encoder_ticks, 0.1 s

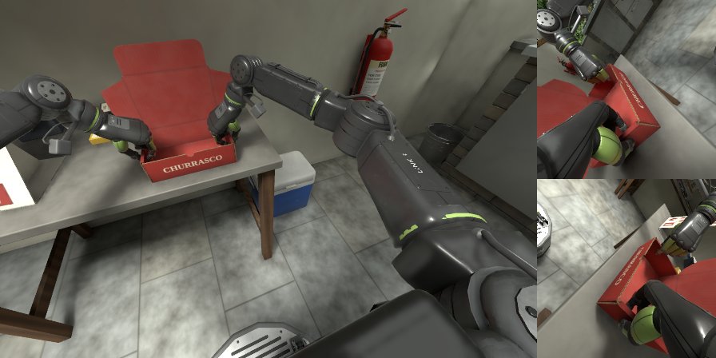R joints 89 23 -78 57 98 -75 -63, 629 -116 48, 26 -20 -95, 0 98 -21, 0, tips 16 37 122, 17 55 123, 7 45 63, -10 42 56, -22 42 51. L joints 97 27 -94 57 120 -65 -71, 632 124 60, 27 6 -96, 0 100 6, 0, tips 15 -39 122, 16 -57 123, 6 -45 63, -10 -43 56, -22 -41 51. Torso joints 235. Base. Camera 97 -30 425, 65 -26 -72, -38 -93 0
3064,2305,1160,2696,3158,1195,1327,0,16,37,122,17,55,123,7,45,63,-10,42,56,-22,42,51,3150,2356,974,2700,3417,1314,1241,0,15,-39,122,16,-57,123,6,-45,63,-10,-43,56,-22,-41,51,235,0,0,2048

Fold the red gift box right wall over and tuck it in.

3059,2311,1171,2693,3168,1198,1317,0,20,58,113,21,36,113,6,44,64,-10,42,56,-22,42,51,3147,2355,971,2697,3415,1315,1239,0,21,-65,109,21,-32,110,6,-45,62,-10,-43,56,-21,-41,52,235,0,0,2048
